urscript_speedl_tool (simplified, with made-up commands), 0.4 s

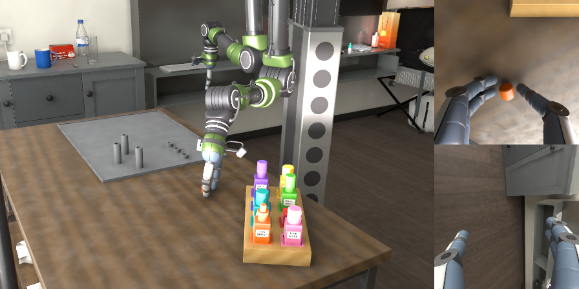R -66 496 2176, -33 77 54, -40 -63 66, 126, tips 0 -75 146, 12 74 147, -12 74 147. L -12 555 1117, -10 99 -1, -18 -3 -98, 32, tips 0 25 146, 12 -24 147, -12 -25 147. Base. Camera 574, 1 36 93, 100 -2 0

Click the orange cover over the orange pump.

right: speedl(in_tool([0.000, 0.000, 0.000, 0.00, 0.00, 0.00]), a=5)
right: rq_move(0)
right: set_thumb([0.000, 0.000, 0.000])
right: set_index([0.000, 0.000, 0.000])
right: set_middle([0.000, 0.000, 0.000])
left: speedl(in_tool([0.000, 0.000, 0.000, 0.00, 0.00, 0.00]), a=5)
left: rq_move(213)
left: set_thumb([0.000, -0.013, 0.000])
left: set_index([0.000, 0.012, 0.000])
left: set_middle([0.000, 0.017, 0.000])
set_base([0.000, 0.000, 0.000])
